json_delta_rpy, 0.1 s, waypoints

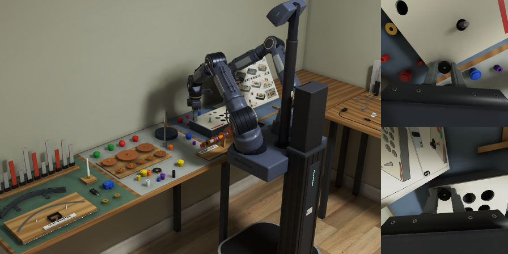R 561 -236 80, 0 0 -100, -100 10 0, 26. L 561 38 80, -1 0 -100, -81 59 1, 26. Base. Camera -1454 1953 1372, 66 -61 -44, -68 -73 0

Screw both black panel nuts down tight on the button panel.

{"right": {"position": {"x": -0.3, "y": 0.6, "z": 0.3}, "rotation": {"roll": -0.5, "pitch": 0.2, "yaw": -46.8}, "grip": 0.18}, "left": {"position": {"x": 0.2, "y": 0.7, "z": -1.2}, "rotation": {"roll": -0.1, "pitch": 0.0, "yaw": -48.3}, "grip": 0.16}, "base": {"forward": -0.4, "left": 0.1, "turn_left": 0.0}}
